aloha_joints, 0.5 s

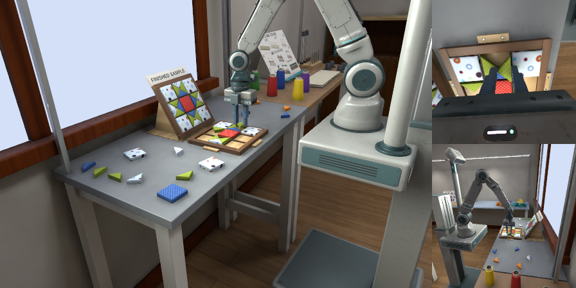R joints -15 24 5 126 -4 30 111, 431 135 889, 0 0 -100, -100 -6 0, 27. Torso joints 516. Base. Camera -170 1061 1300, 56 -72 -41, -80 -60 -4
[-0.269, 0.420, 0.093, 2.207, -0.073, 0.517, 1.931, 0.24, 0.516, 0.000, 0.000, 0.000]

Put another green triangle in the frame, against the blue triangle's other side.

[-0.279, 0.452, 0.082, 2.203, -0.082, 0.496, 1.939, 0.19, 0.516, 0.000, 0.000, 0.000]
